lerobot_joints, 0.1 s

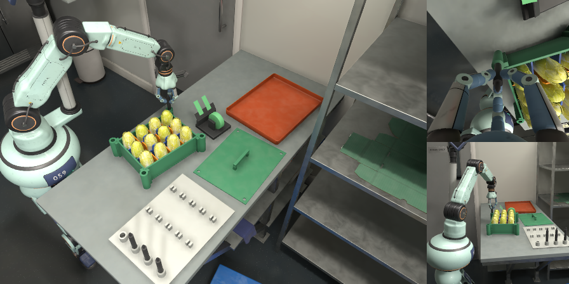R joints -63 34 85 -7 58 126, 243 502 149, -1 1 -100, 51 -86 -1, 12, tips 0 -13 146, 11 7 146, -13 7 146. Torso joints 281. Base. Camera 1125 -289 1152, -42 53 -74, 78 62 1
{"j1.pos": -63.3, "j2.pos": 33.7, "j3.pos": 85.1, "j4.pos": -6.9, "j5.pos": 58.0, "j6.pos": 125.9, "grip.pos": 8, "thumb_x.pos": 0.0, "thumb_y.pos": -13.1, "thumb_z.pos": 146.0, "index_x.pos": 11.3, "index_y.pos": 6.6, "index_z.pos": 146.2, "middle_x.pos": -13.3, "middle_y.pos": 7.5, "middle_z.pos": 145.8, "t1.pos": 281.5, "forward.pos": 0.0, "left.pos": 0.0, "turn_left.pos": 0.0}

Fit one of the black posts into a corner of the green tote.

{"j1.pos": -63.3, "j2.pos": 33.7, "j3.pos": 85.1, "j4.pos": -6.9, "j5.pos": 58.1, "j6.pos": 125.9, "grip.pos": 9, "thumb_x.pos": 0.0, "thumb_y.pos": -15.1, "thumb_z.pos": 146.0, "index_x.pos": 12.8, "index_y.pos": 8.1, "index_z.pos": 146.2, "middle_x.pos": -15.4, "middle_y.pos": 8.0, "middle_z.pos": 145.9, "t1.pos": 281.5, "forward.pos": 0.0, "left.pos": 0.1, "turn_left.pos": 0.0}
